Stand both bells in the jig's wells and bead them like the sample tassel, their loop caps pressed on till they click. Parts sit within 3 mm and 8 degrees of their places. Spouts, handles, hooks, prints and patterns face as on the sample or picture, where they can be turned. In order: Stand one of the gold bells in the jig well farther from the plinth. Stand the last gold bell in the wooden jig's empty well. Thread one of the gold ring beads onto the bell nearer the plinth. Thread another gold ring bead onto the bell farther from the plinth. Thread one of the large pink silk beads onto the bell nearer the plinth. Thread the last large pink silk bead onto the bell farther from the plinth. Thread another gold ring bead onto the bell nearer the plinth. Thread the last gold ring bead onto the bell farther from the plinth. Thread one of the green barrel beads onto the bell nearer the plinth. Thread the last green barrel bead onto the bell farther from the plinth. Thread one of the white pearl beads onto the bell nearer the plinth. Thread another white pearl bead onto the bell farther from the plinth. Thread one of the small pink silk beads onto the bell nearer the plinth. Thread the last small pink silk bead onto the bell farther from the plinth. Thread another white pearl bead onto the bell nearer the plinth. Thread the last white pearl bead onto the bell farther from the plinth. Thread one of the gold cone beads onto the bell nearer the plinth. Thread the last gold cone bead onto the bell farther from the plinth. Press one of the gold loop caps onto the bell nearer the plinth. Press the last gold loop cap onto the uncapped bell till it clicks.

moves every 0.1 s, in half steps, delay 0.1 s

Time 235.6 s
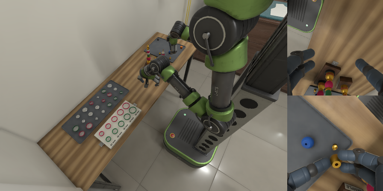C555 R539681474500600501519501402012t500484629i512512630m488514631e618644421 L495673394506596526403500524071t500545645i512457646m488457647e565640313

R448392435498456500500
R448396435498454500500
R449404437498458500500
R451414437498464500500
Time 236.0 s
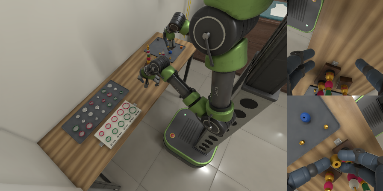C555 R531664465500600500542500409012t500484629i512512630m488514631e612645425 L495673394506596526403499524071t500545645i512457646m488457647e565640313

R455436442500472500500
R462460449500480500500
R473480465500486500500
hold
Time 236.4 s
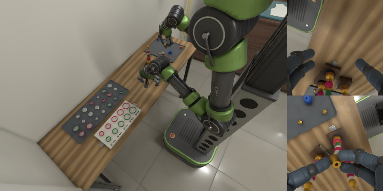C555 R523653456500600500557500418012t500484629i512512630m488514631e603645427 L495673394506596526403500524071t500545645i512457646m488457647e565640313

hold
hold
R502500498
hold
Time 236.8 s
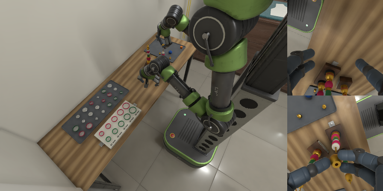C555 R521652453500600500560500420012t500484629i512512630m488514631e601645427 L495673394506596527403500524071t500545645i512457646m488457647e565640313

R502500498498500500500
R502504498494500497500
R502510500491502494500
R502520500487502492500
R502526500485502490500t500502498m500498499
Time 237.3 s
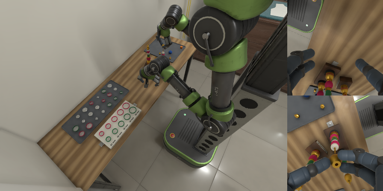C555 R521653453502600497559497419012t500484629i512512630m488514631e601645428 L495673394506596527403500524071t500545645i512457646m488457647e565640313

R502528500
R502528500
R500530498
R502532498
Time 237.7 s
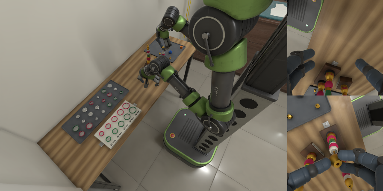C555 R521658453506599492558490419011t500485628i512512630m488514631e600645428 L495673394506596526403500524071t500545645i512457646m488457647e565640313

R502534498
R502532498t500501500
R502526498t500501500m500499500
Rt500499500i500501500m500501500
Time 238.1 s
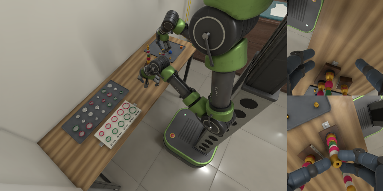C555 R521663453506599492558489420011t500485628i512512630m488514631e602645427 L495673394506596527403500524071t500545645i512457646m488457647e565640313

R500508500t500498500i500503500m500502500
Rt500497500i500504500m500504500
Rm500503500
R502500498i500503500m500503500
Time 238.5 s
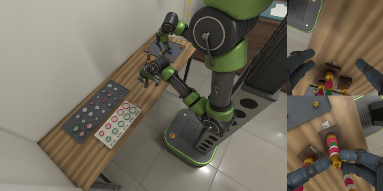C555 R521665453506599492558490420016t500483628i512515630m488516631e603645427 L495673394506596527403500524071t500545645i512457646m488457647e565640313

hold
Rt500499501
Ri500502501
Rt500492507i500507507m500506506
Rt500475516i500524516m500523515
Rt500456517i500543517m500543517
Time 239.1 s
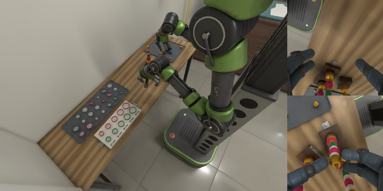C555 R521665453506599492558490420022t500480631i512519632m488520632e604645427 L495673394506596527403500524071t500545645i512457646m488457647e565640313

Rt500455510i500548509m500548509
hold
Rt500483498i500517498m500517498
hold
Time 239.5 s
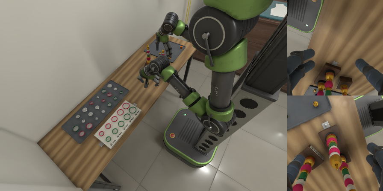C555 R521665453506599492558490420119t500432647i512568648m488568648e604645427 L495673394506596527403500524071t500545645i512457646m488457647e565640313

hold
R502478500t500504500i500496500m500496500
R502454500t500512500i500488500m500488500
R501418504
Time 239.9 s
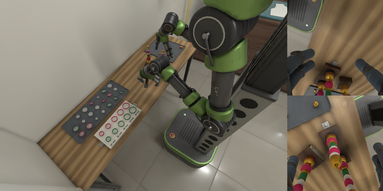C555 R521664453506599492558490420126t500426646i512573647m488573647e603645427 L495673394506596527403500524071t500545645i512457646m488457647e565640313

R502398514t500510499i500490499m500490499
R501416547500498500500t500511499i500490499m500490499
R497456581502496502500t500511500i500489500m500489500
R496516601504494503500t500512500i500489500m500488500
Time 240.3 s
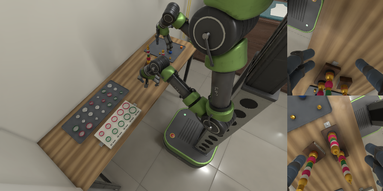C555 R521651455506599492559490420101t500440645i512558647m488559647e596644429 L495673394506596527403500524071t500545645i512457646m488457647e565640313

R496564603505494505500t500512500i500488500m500488500
R497598595507494505500t500512500i500489500m500488500
R498614587507494505500t500512500i500488500m500488500
R497622581507494505500t500512500i500488500m500488500
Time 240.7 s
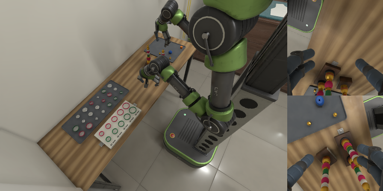C555 R520657471505600493561492421073t500455645i512545647m488545647e596644431 L495673394506596527403500524071t500545645i512457646m488457647e565640313

R498626579507494505500t500512500i500488500m500488500
R496626576507494507500t500512500i500488500m500488500
R498624573507494507500t500512500i500488500m500488500
R498606561507494505500t500512500i500488500m500488500
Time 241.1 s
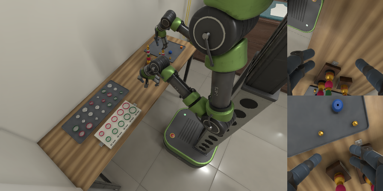C555 R519676483503600497564496423045t500469646i512531647m488531647e600645431 L495673394506596527403500524071t500545645i512457646m488457647e565640313

R501582547t500508500
R500550528t500505499i500496499m500496499
Rt500503500i500497500m500497500
R501508504502500502500t500504499i500497499m500497499
